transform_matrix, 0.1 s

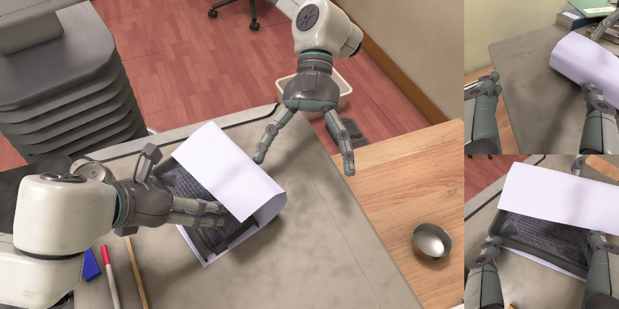R 554 112 67, -24 60 -76, 88 46 9, 126, tips 0 -75 145, 12 74 147, -12 74 146. L 613 308 85, 62 -57 -53, -71 -69 -9, 126, tips 0 75 145, 12 -74 147, -12 -74 147. Camera 875 51 571, -55 27 -79, 51 86 -7
right matrix: -0.408 0.881 -0.240 0.554 0.653 0.465 0.598 0.112 0.639 0.088 -0.765 0.067; gripper: 0.126; thumb: 0.000 -0.075 0.145; index: 0.012 0.074 0.147; middle: -0.012 0.074 0.146
left matrix: 0.318 -0.714 0.624 0.613 -0.433 -0.694 -0.575 0.308 0.844 -0.087 -0.530 0.085; gripper: 0.126; thumb: 0.000 0.075 0.145; index: 0.012 -0.074 0.147; middle: -0.012 -0.074 0.147

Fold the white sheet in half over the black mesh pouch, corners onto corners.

right matrix: -0.480 0.859 -0.179 0.552 0.639 0.483 0.599 0.109 0.601 0.173 -0.780 0.061; thumb: 0.000 -0.074 0.146; middle: -0.012 0.074 0.147
left matrix: 0.318 -0.714 0.623 0.612 -0.433 -0.694 -0.575 0.308 0.843 -0.087 -0.530 0.085; thumb: 0.000 0.076 0.146; middle: -0.012 -0.073 0.147
